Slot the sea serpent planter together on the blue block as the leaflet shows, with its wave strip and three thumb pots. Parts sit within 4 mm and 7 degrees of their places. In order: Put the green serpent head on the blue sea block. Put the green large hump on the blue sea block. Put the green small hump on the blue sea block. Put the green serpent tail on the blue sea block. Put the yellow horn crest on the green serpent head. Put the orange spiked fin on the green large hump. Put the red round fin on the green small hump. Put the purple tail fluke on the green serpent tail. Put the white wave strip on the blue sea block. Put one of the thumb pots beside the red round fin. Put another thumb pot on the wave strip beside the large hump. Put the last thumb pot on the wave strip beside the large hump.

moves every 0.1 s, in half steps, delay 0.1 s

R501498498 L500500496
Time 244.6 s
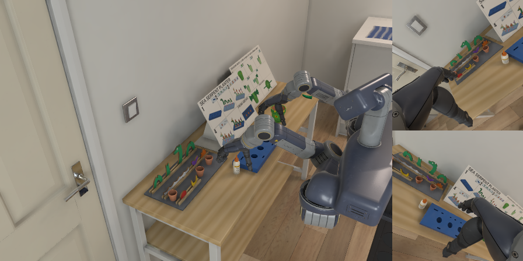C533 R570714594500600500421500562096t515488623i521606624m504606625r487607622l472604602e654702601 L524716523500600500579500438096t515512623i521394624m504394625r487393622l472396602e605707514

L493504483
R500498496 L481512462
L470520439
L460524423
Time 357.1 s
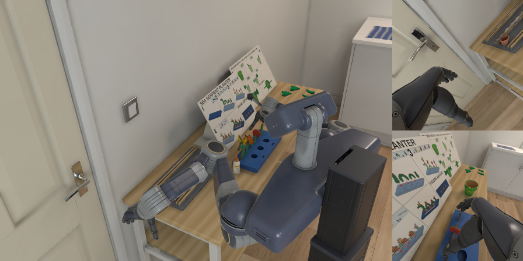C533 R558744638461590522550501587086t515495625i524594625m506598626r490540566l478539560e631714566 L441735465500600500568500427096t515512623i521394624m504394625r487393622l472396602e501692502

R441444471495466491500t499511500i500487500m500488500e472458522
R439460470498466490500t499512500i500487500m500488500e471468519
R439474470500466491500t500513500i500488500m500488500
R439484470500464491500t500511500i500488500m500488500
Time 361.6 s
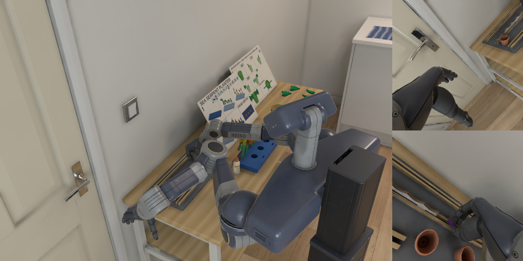C533 R481771600500600500415500553005t515536624i524555626m506556626r490540566l478539560e581720573 L440735465500600500568500427096t515512623i521394624m504394625r487393622l472396602e501692502

Rt500501500i499496499m500499500
Rt500506498i498494498m500497498r500500499l501500499
Rt501511495i498491497m500495496r500500497l501500497
Rt501515494i498490496m499493496
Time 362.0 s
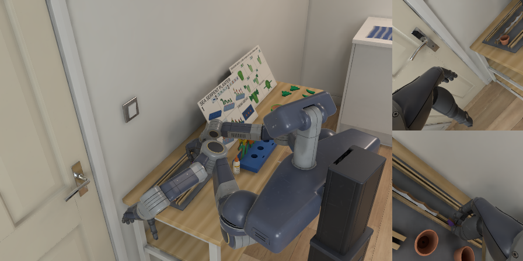C533 R481771600500600500415500553003t515537624i524554626m506555626r490540566l479539559e581720573 L440735465500600500568500427096t515512623i521394624m504394625r487393622l472396602e501692502

Rr500500497l501500497
Rr500500497l501501497
Rm500494497
Rr500500497l500500498
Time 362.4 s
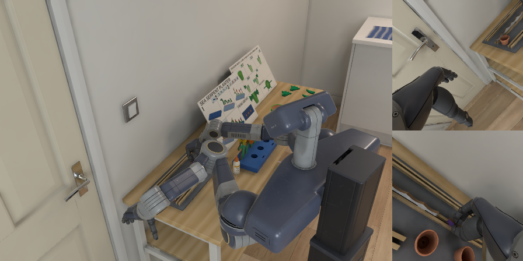C533 R481771600500600500415500553001t515538624i525554626m506554625r490540562l479540555e581720572 L440735465500600500568500427096t515512623i521394624m504394625r487393622l472396602e501692502

Rr500500497l500500498
R504494497
R504478497e498484504
R501462498r500501498l500501498
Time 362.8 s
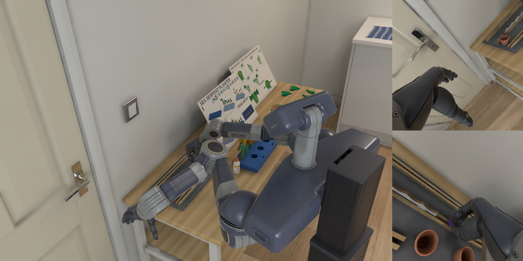C533 R481770600500600500415500553001t515538624i525553626m506554625r490540559l479540553e581718573 L440735465500600500568500427096t515512623i521394624m504394625r487393622l472396602e501692502

R501460498
R501468498
R501482498t502514495r499501499l500501499
hold
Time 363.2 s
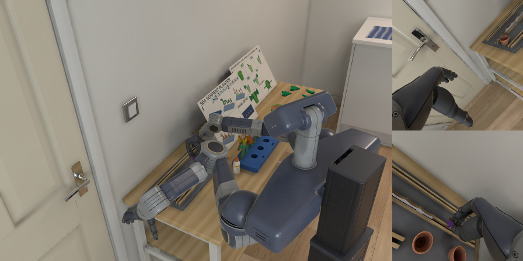C533 R481763600500600500415500553001t515538624i525553626m506554625r490541557l478541551e581715574 L440735465500600500568500427096t515512623i521394624m504394625r487393622l472396602e501692502

hold
R504478500500502500500r500502499
R511454505500506500500
R530432517500514500500e514464509
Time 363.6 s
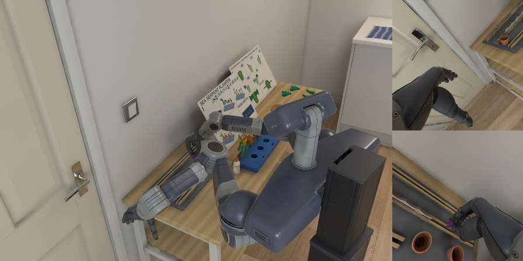C533 R482759601500600500416500555001t515538624i525553626m506554625r490543556l478542551e582713574 L440735465500600500568500427096t515512623i521394624m504394625r487393622l472396602e501692502

R548422525500524500500e529458510
R558422532502530501500e536454509
R562430537500532500500
R568448539500534500500
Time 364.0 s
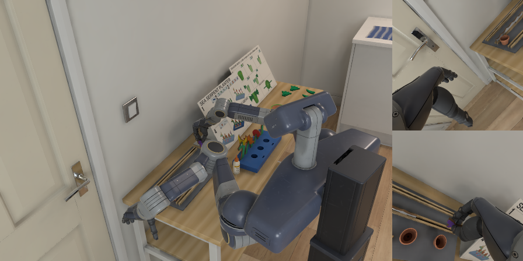C533 R494742608499600500430499571001t515538624i525553626m506554625r490543556l478542551e590704576 L441735465500600500568500427096t515512623i521394624m504394625r487393622l472396602e501692502

R571468541500536500500
R572484539500536500500
R571494541501536498500e534490499
R571498541501538498500t503514495e532488498
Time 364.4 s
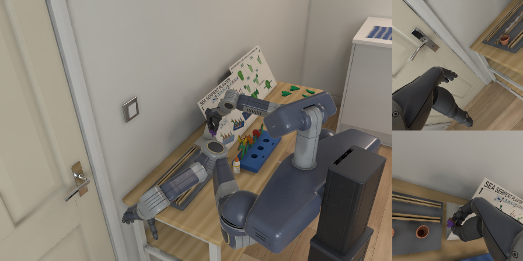C533 R510738618499600501452499588001t515538624i525553626m506554625r490543556l478542551e599701576 L440735465500600500568500427096t515512623i521394624m504394625r487393622l472396602e501692502

R571500541500538500500e528492498
R571500541500536500500e523496498
R571498541500536500500e523498498
R572498539500536500500e519498498
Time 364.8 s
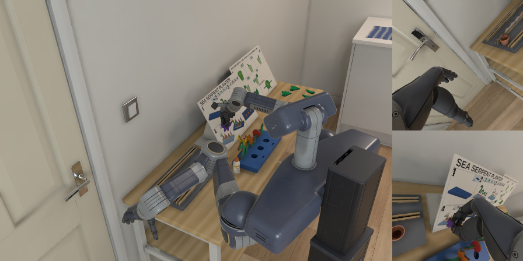C533 R525738628499600500479499598001t515538624i525553626m506554625r490543556l478542551e606700576 L440735465500600500568500427096t515512623i521394624m504394625r487393622l472396602e501692502

R572498539501538498500e517496497
R572500539501538498500e515496496
R569498540502536501500e512494497
R569498540501536498500e511496496
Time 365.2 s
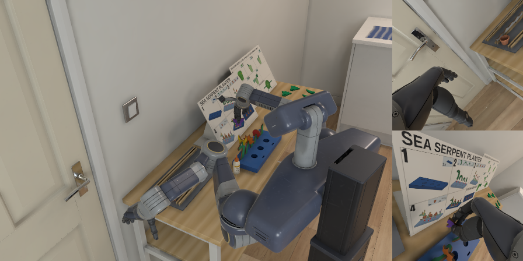C533 R541739637499600501508499600001t515538624i525553626m506554625r490543556l478542551e610699575 L441735465500600500568500427096t515512623i521394624m504394625r487393622l472396602e501693502

R569496540501536498500e503496499
R569500540500536500500e500496500
R572506539500538500500
R572510539501538498500
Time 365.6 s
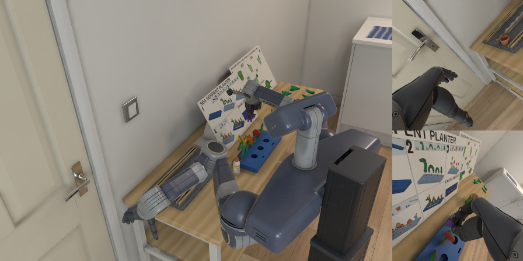C533 R557739647500600501535499594001t515538624i525553626m506554625r490543556l478542551e611698575 L441735465500600500568500427096t515512623i521394624m504394625r487393622l472396602e501692502

R568518539503536499500
R559526533503532499500
R550534526501526498500
R527534513500514500500e489508504
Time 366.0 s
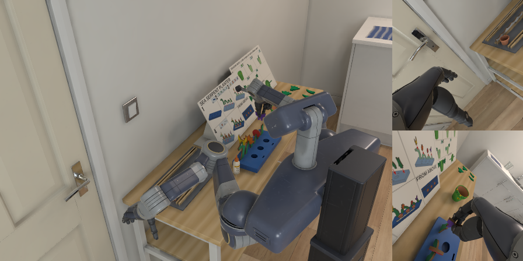C533 R570745655500600501557499582001t515538624i525553626m506554625r490543556l478542551e609701575 L441735465500600500568500427096t515512623i521394624m504394625r487393622l472396602e501692502

R508526502e497506501
R502514496
hold
hold
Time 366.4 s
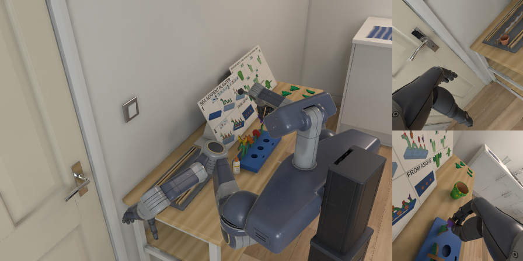C533 R571749656500600502558499581001t515538624i525553626m506554625r490543556l478542551e609702575 L441735465500600500568500427096t515512623i521394624m504394625r487393622l472396602e501692502

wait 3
R499496497
hold
hold
R499498497
hold
hold
R499504497
R498512499t504514495i497490496
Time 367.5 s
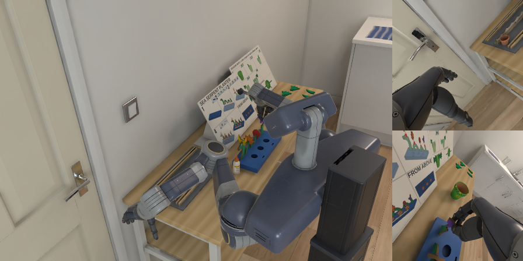C533 R571750656500600502558499581001t515538624i525553626m506554625r490543556l478542551e609702575 L441735465500600500568500427096t515512623i521394624m504394625r487393622l472396602e501692502

R500516500503498499500
R501514498
R502514496
R500514496
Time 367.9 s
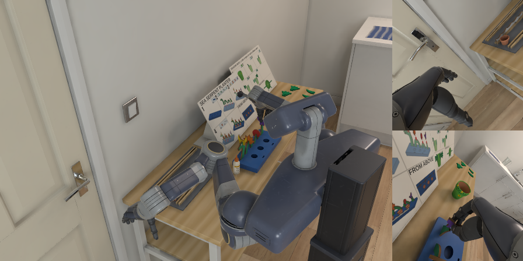C533 R571754657500600503558498582001t516538624i525553626m506554625r490543556l478542551e609705575 L441735465500600500568500427096t515512623i521394624m504394625r487393622l472396602e501692502

R500514496
R499512497
R499506497
hold
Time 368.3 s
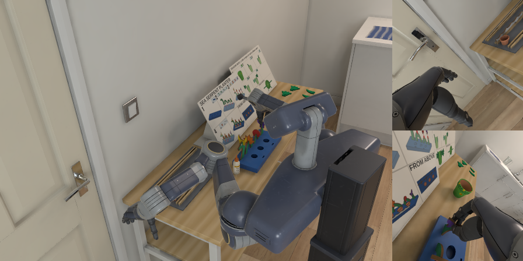C533 R571757656500600503558498582001t516538624i525553626m506554625r490543556l478542551e609706575 L441735465500600500568500427096t515512623i521394624m504394625r487393622l472396602e501692502

hold
Rt502507498i498495498m500497499
Rt500501500i500499500m500499500
Rt500498500i500502500m500502500
Rt500497500i500503500m500503500
Rt500496500i500504500m500504500
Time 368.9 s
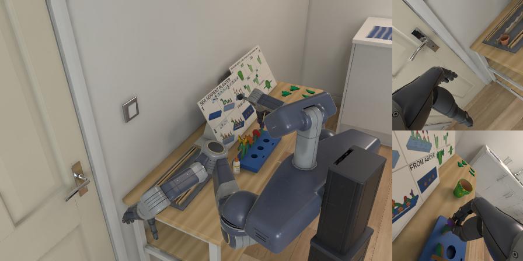C533 R571756656500600503558498582005t515536624i525555626m506556625r490543556l478542551e609706575 L441735465500600500568500427096t515512623i521394624m504394625r487393622l472396602e501692502

Rt500493500i500510500m500508500r500499502l500499501
Rt500495500r500497503l501497503
Ri499506499r500498506l501498505
Rr500499504
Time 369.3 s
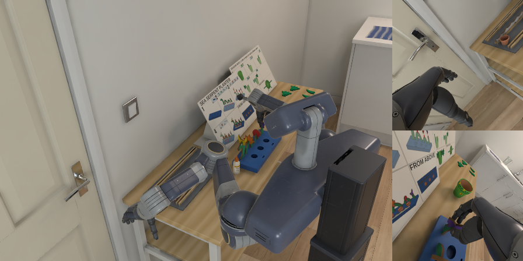C533 R571757656500600503558498582019t515530624i525564626m507563625r490541558l478539553e609706575 L441735465500600500568500427096t515512623i521394624m504394625r487393622l472396602e501692502

hold
Rr500500502l500501503
Rr500500502
Rr500500502l500500503
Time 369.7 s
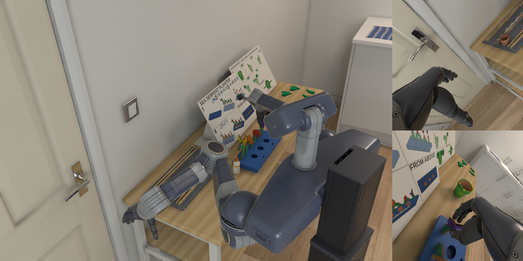C533 R571757656500600503558498582020t515529624i524565625m507564625r490541563l479540557e609706575 L441735465500600500568500427096t515512623i521394624m504394625r487393622l472396602e501692502

Rr500500502
Rr500500502
Rr500500502
hold
R501486498
R501464498
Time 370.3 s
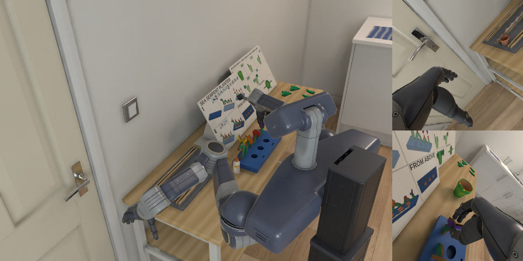C533 R571756656500600503558498582020t515529624i524565625m507564625r490541566l478539559e609706575 L441735465500600500568500427096t515512623i521394624m504394625r487393622l472396602e501692502

R492450489500498500500t500499500i500501500m500501500
R479448479500492500500
R459456465500482500500e506478501
R436468449500472500500e507486499
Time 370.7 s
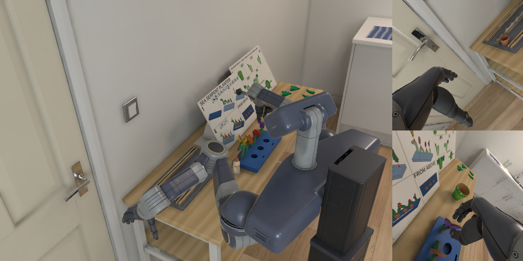C533 R566745652500600503552498585022t515528624i524565625m507565625r490541566l478539559e611701575 L441735465500600500568500427096t515512623i521394624m504394625r487393622l472396602e501692502

R421482437498466499500e504496497
R419488434497464501500e497500501
R419490434499464502500e492500503
R419494434500466500500e485502504
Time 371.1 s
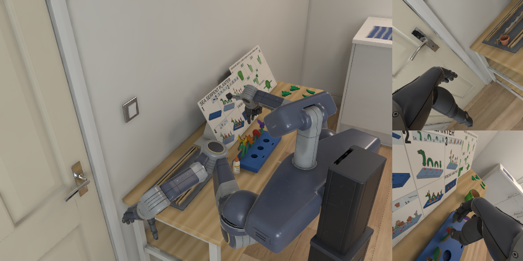C533 R548743639500600502527498596022t515528624i524565625m507565625r490541566l478539559e611700575 L440735465500600500568500427096t515512623i521394624m504394625r487393622l472396602e501692502

R419498434500466500500e480500504
R418498436498464499500e476500504
R416498435498464499500e471502506
R417498433499464502500e468504507
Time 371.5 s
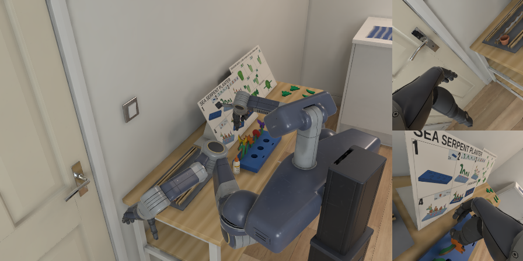C533 R530743624500600502501498600022t515528624i524565625m507565625r490541566l478539559e606700575 L441735465500600500568500427096t515512623i521394624m504394625r487393622l472396602e501692502

R419498434499464502500e464502505
R419498434500464500500e460502505
R419498434500464500500e455502505
R419500434498466499500e454504502
